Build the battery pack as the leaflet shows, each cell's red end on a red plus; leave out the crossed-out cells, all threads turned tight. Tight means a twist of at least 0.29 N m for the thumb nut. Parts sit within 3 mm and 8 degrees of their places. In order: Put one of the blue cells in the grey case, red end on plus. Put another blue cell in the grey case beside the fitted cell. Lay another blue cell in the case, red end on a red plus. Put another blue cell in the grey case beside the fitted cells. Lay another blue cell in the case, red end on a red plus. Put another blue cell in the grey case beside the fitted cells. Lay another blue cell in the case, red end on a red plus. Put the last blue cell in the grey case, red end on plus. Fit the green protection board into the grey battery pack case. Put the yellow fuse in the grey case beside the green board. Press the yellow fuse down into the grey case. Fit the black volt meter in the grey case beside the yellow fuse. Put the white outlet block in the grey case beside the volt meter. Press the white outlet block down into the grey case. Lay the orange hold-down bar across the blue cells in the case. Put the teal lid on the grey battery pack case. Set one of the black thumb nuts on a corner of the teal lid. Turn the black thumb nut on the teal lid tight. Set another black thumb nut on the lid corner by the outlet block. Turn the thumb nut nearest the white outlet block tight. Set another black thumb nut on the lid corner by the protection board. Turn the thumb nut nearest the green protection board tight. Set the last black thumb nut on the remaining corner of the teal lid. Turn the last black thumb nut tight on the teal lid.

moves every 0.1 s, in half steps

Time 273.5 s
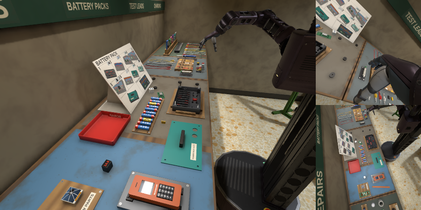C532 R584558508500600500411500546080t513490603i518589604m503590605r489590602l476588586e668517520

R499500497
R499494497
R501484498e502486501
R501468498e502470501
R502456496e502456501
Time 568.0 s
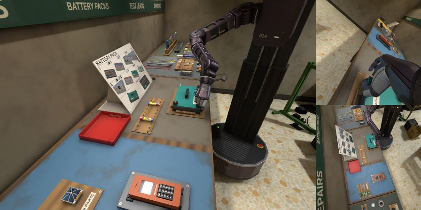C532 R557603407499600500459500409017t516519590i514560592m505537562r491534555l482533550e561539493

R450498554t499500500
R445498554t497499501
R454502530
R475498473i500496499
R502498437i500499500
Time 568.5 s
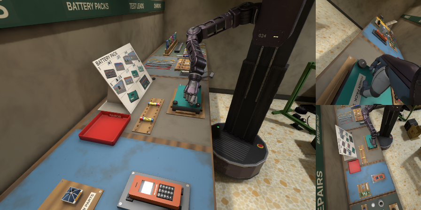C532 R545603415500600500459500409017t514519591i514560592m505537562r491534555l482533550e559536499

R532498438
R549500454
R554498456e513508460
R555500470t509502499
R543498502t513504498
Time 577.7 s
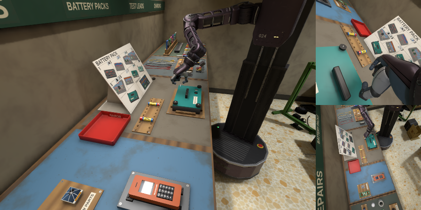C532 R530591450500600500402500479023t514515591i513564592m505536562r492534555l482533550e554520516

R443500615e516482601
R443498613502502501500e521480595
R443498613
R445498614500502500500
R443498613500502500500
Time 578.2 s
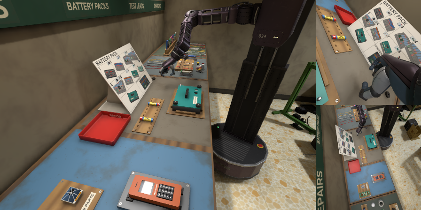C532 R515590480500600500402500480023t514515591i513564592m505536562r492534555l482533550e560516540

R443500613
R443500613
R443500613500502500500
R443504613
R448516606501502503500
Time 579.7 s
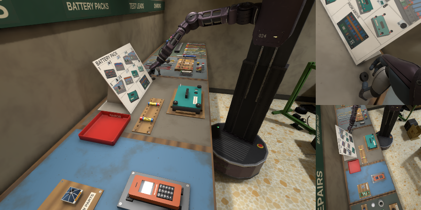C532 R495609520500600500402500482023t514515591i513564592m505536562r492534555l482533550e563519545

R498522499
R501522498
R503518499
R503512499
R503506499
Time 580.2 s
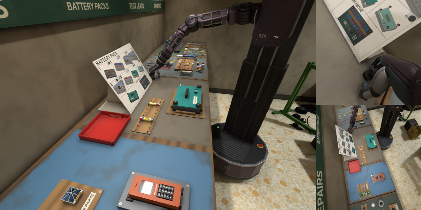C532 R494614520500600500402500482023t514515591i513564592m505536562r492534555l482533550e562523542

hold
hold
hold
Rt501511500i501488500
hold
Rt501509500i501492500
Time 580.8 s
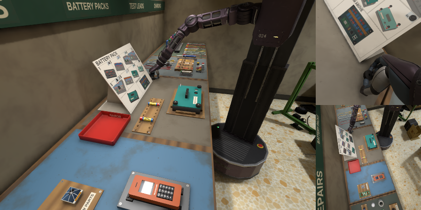C532 R494614520500600500402500482011t514522591i514556592m505536562r492534555l482533550e562523541

Rt500501500i500499499
Rt500498498i501496497m500500499r500500499l500500499
Rt500502497i502491496m500500497r500500498l500500498
Rt500506497i502490496r500500497l501500498
Ri501493497m500500497l501500498
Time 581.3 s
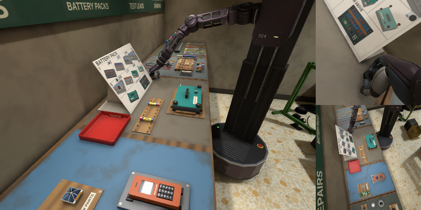C532 R494614520500600500402500482010t514522590i515553591m505536559r492534553l483533548e562523541

R503480499500498500500t501510497i502490497m500500497r500500498l501500498
R503446499500494500500r500500498l500500498
R506412496500484500500i501489496m500500497r500500498l500500498
R515388487500472500500t501509496r500500498l500500498
R532390468500462500500
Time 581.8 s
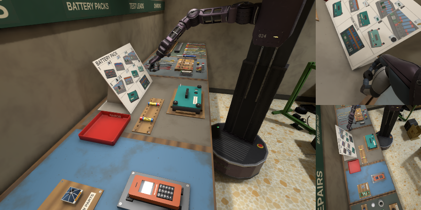C532 R495595518500600500405500468010t515523591i515554592m505536555r492533550l483533545e565515550

R553412440500458500500m500501498r500501498l500501499
R570444417500456500500
R580474400500456500500
R586494396499458497500
R588502395499458497500m500501499r499501499l500501499
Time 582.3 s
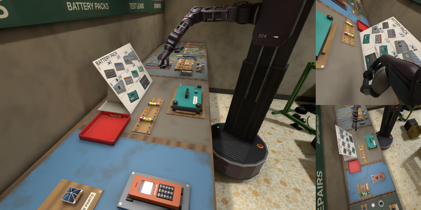C532 R514585496500600500424500435010t515523590i514554592m505537553r492534548l482534544e570511557

R588502395501458498500
R589500393500458500500
R584504399498460499500
R576514409498462499500e469506458
R557528431500470500500
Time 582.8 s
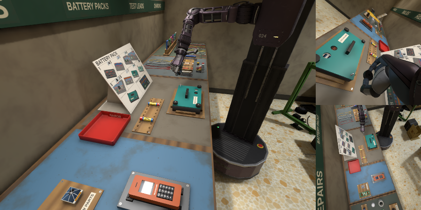C532 R534587471499600500451500413010t515523590i514554592m505538553r491535548l482535543e565513549

R533544460500480500500
R518546484499488497500
R506524496
R503506499
hold
hold
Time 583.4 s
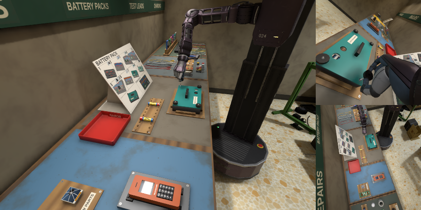C532 R537594468500600500458500409010t515523590i514554592m505538553r491535548l482535543e561515543

hold
hold
hold
R501500498
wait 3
R500508500
R497516501t500508497i502488494r500501499
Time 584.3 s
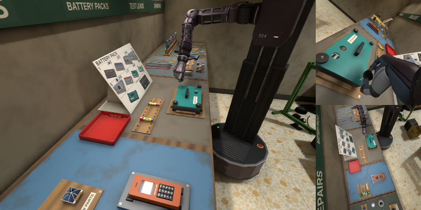C532 R537596468500600500458500409010t515523590i514554592m505538553r491535548l482535543e561515543

R500520500
R500518500
R503514499
R503510499
R503508499
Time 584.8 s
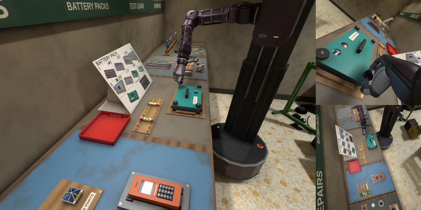C532 R537600468500600500458500409011t515523591i515554592m505538553r491536547l482535543e561517541

R501506498
hold
R503500499
hold
hold
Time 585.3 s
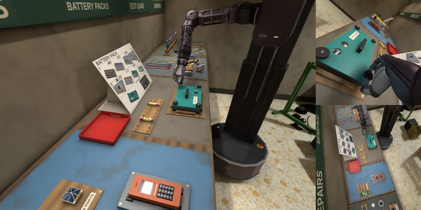C532 R537600468500600500458500409011t515523591i515554592m505538553r491536547l482535543e560517541

R502504501t500506498i502491496
R502506501t500502499i501497499
R503506499t500499500i500501500
R503506497t499497500i499503500
R512508497501498503500t499495499i499504499
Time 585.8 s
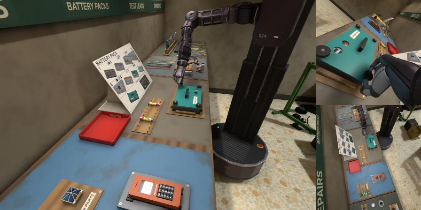C532 R537602468500600500458500409014t514520591i514557592m505538553r491536547l482535543e560518540

R526508496t499495500i499506499m500499504r500500503l500500502
R533504495t500498499i500504499m500500505r500499503l500499503
R528500501t500501500i500501500m500500505r500498506l500499505
R500500515m500500505r500499503l500499504
R466500531m500499504r500500503l501499503
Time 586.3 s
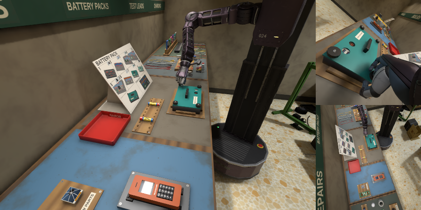C532 R540603469499600500459500409018t514518591i514561592m505538560r492534553l482533548e561519542

R448500543m500499503r500500502l501499502
R444500547m500499502r500499502
R462502507i500494498r500500502l500500501
R484498451r500500501
R517498433
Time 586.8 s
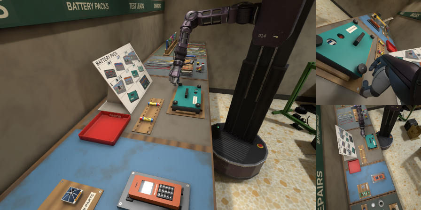C532 R531603469500600500459500409017t514519591i514560591m505536562r492534555l482533550e560517540

R542498444
R553498456
R554496456t505502500
R546496485t509504499
R524502535t504504498
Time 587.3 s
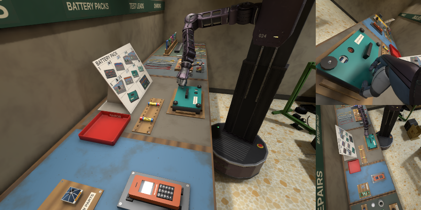C532 R542603463499600501459500409017t515518591i514560591m505536562r492534555l482533550e560521537

R489502559t501501499
R463500554t499500500
R448500549
R445500545
R461502504i500493499
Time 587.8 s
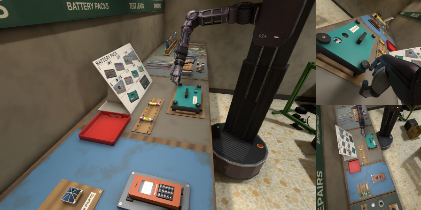C532 R532603475499600500458500409017t514519591i514561591m505536562r492534555l482533550e562517544

R484498451i500498500
R518498434
R542498444
R553498456
R554496456e495510482
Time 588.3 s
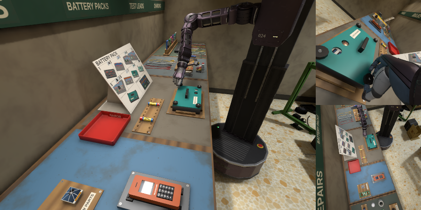C532 R536603465499600501458501409020t507515592i514560591m505536562r492534555l482533550e560520538

R546496485t508504498
R522502534
R491502559t500501500
R462500555
R448500549
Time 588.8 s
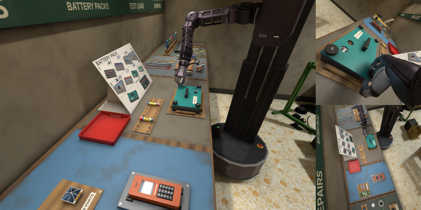C532 R539603470500600500459499409018t514519590i514562592m505536562r492534555l482533550e562519542

R445500545
R463502505i500493499
R484498451
R517498433i500499500
R542498444i500501500
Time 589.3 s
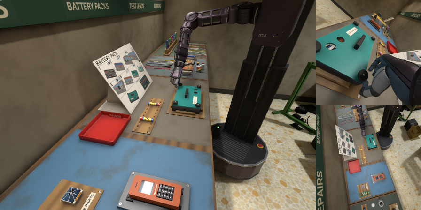C532 R533603466499600501459500409017t512518591i514559592m505536562r492534555l482533550e560519538

R553498456
R554496456
R547496484t509503498
R523502532t504503498
R489500559t501501500
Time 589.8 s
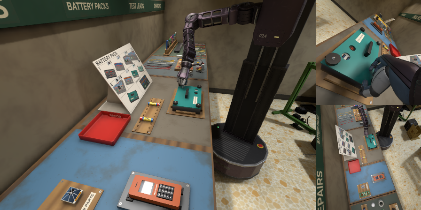C532 R542603466499600501459500409017t515519590i514560592m505536562r492534555l482533550e561521540

R462500555t499500500
R448500549
R446500544
R461500504i500493498
R484498451i500497499e477504453
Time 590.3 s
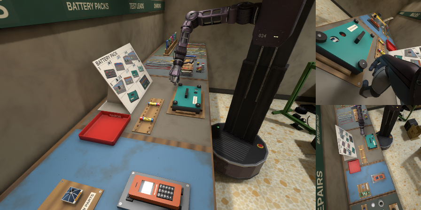C532 R531603475500600500459500409017t514519590i514561591m505536562r492534555l482533550e562518543

R517498433i500499500e483512460
R542498444e494516480
R553500456i500501500e497514488
R557498455t505501500e496514485
R549496483t509503499
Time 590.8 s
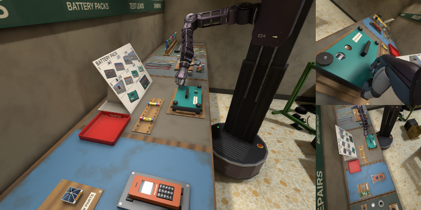C532 R541603462499600500459499409018t513517591i514560591m505536562r492534555l482533550e559521537

R526502531t505503499
R489502559t501501500
R461500557t499500500
R448498549
R447500551
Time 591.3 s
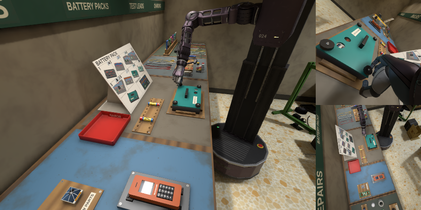C532 R535603473499600500459500409019t514519590i514565592m505536562r492534555l482533550e562518543

R467502540i500493499
hold
R500498500i500499500
R502498496
hold
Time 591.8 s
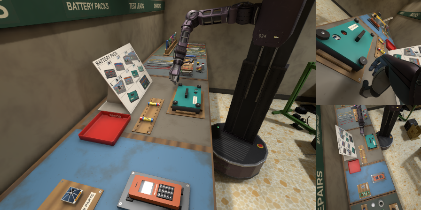C532 R532603477499600500459500409017t514519590i514560591m505536562r492534555l482533550e562517545

hold
hold
hold
R505500498
hold
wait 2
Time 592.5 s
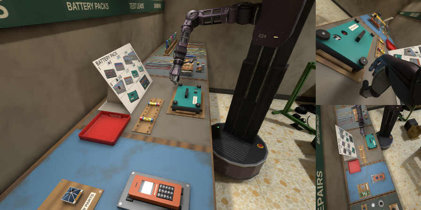C532 R532603477499600500459500409017t514519590i514560591m505536562r492534555l482533550e562517545

R497498463
R495498432
R516500429
R543500447
R554498456
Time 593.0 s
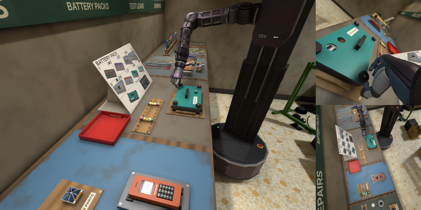C532 R534603466499600501458501409017t509518590i514560591m505536562r492534555l482533550e560520538

R557496455
R547496484t510503499
R522502534t504503499
R489500559t501501500
R462500555t499500500
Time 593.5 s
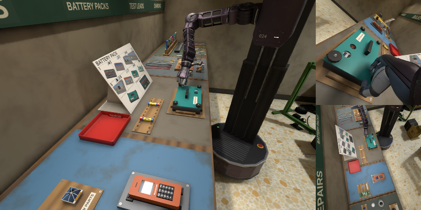C532 R542603468499600500459500409016t515519590i514560591m505536562r492534555l482533550e562520542

R448500549
R445500545
R460500506i500493499e491490485
R482498452
R517498433i500499500
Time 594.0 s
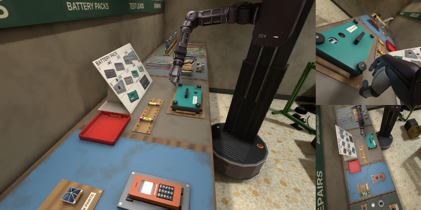C532 R531603471499600500459500409017t514518590i514560592m505536562r492534555l482533550e560518540

R544500445i500501500
R553498454500500500500i500501500
R555496455
R544496485t507504499
R521502536
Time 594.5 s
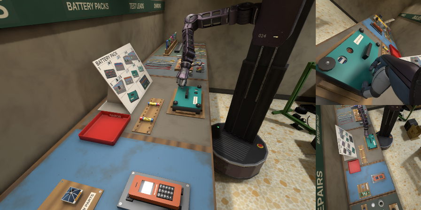C532 R542603462500600500459500409017t514518591i514560592m505536562r492534555l482533550e560521538

R491500559t500501500
R463500554t499500500
R448500547
R446500544
R461500504i500493499
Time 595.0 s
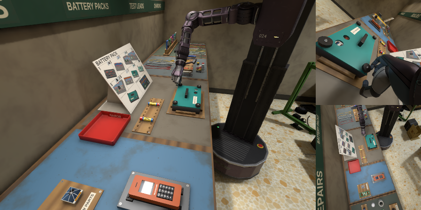C532 R534603474500600500459500409018t514519591i514563592m505536562r492534555l482533550e562518544

R482498452
R516498435i500499500
R542498444
R553498454e496512485
R557496455t505502500e495510482
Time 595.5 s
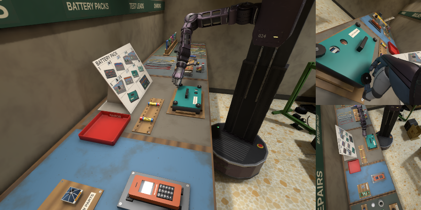C532 R536603465500600501458501409020t506515592i514560592m505536562r492534555l482533550e560520538

R547496484t510504498
R525502533
R491502559t501501500
R462500555t499500500
R448500549
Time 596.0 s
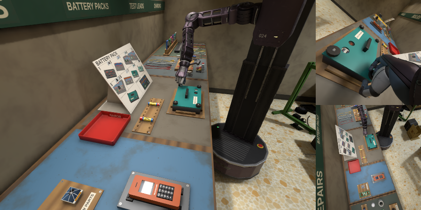C532 R540603470500600500459500409017t515519590i514562592m505536562r492534555l482533550e562519543

R445500545
R460500506i500493498
R484498453t499500500
R517498433i500499500
R542500444i500501500
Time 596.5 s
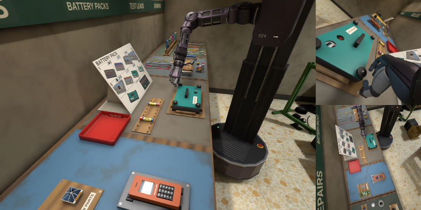C532 R532603468500600500459500409016t514519590i514559591m505536562r492534555l482533550e560519539

R553498454
R555496455t505501500
R544496480t510503499
R515502526
R465502554t501501499
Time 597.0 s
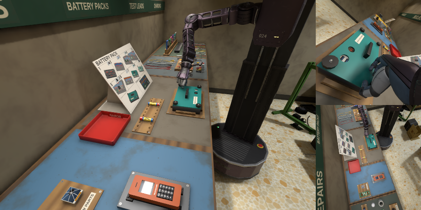C532 R542603464500600500459500409017t515518590i514561591m505536562r492534555l482533550e561521540

R429500552t499500500
R436498520
R474498484e487494475
R517498466
R544498460
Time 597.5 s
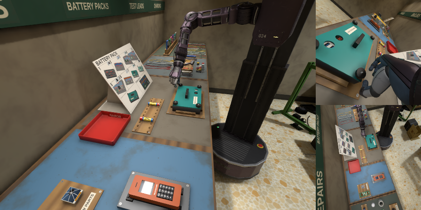C532 R532603467500600500459500409017t514518590i514561591m505536562r492534555l482533550e559519538

R555500459
R558498453
R544496480t510503499
R515502526t505503498
R466502557t501501499
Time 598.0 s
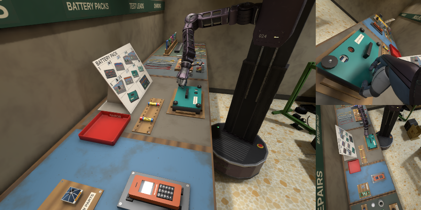C532 R542603464499600500459500409017t515519590i514561591m505536562r492534555l482533550e560521539

R429502552t499500500
R437498518
R474498484
R517498466
R540498463
